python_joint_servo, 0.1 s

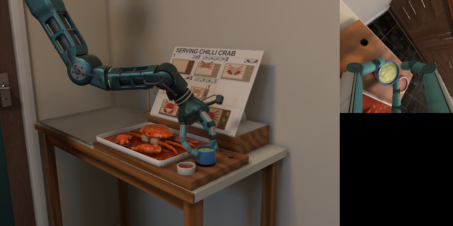R joints 45 22 72 17 -59 86, 449 -426 82, 4 -66 -75, -85 -41 31, 49, tips 0 -39 152, 17 10 148, -34 20 152. Torso joints 811. Base. Camera -120 -1235 434, 47 85 -25, 87 -49 -2
arm.servo_j([0.794, 0.389, 1.259, 0.293, -1.030, 1.492])
arm.gripper.move(0.049)
arm.move_thumb(0.000, -0.039, 0.152)
arm.move_index(0.017, 0.010, 0.148)
arm.move_middle(-0.034, 0.020, 0.152)
torso.move(0.811)
base.move(0.000, 0.000, 0.000)

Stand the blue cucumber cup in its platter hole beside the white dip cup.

arm.servo_j([0.795, 0.391, 1.238, 0.300, -1.012, 1.481])
arm.gripper.move(0.034)
arm.move_thumb(0.000, -0.024, 0.148)
arm.move_middle(-0.017, 0.008, 0.147)
